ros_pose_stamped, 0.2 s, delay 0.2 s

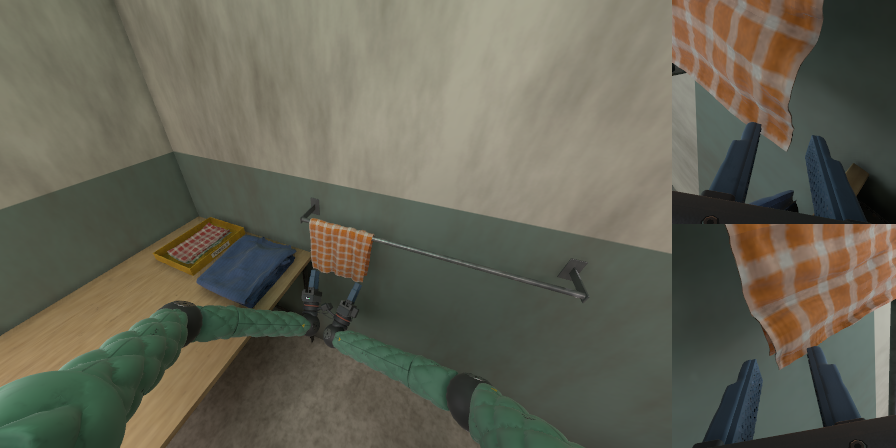R 807 17 47, 72 -36 59, -58 17 80, 36. L 864 204 34, 81 2 58, 58 -17 -80, 36. Base. Head 8 35. Camera 152 15 821, 81 11 -58, 14 -99 0
right_pose: {position: {x: 0.8074, y: 0.0169, z: 0.0466}, orientation: {x: 0.395, y: 0.217, z: 0.510, w: 0.733}}
right_gripper: {position: 0.0362}
left_pose: {position: {x: 0.8645, y: 0.2045, z: 0.0340}, orientation: {x: -0.355, y: 0.287, z: -0.679, w: 0.576}}
left_gripper: {position: 0.0359}
base: {forward: 0.0000, left: 0.0000, turn_left: 0.000}
head: {pan: 0.138, tilt: 0.611}

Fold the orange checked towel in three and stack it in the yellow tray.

right_pose: {position: {x: 0.8273, y: 0.0135, z: 0.0609}, orientation: {x: 0.395, y: 0.218, z: 0.509, w: 0.733}}
right_gripper: {position: 0.0342}
left_pose: {position: {x: 0.8866, y: 0.1999, z: 0.0479}, orientation: {x: -0.355, y: 0.287, z: -0.678, w: 0.576}}
base: {forward: 0.0000, left: 0.0001, turn_left: 0.000}
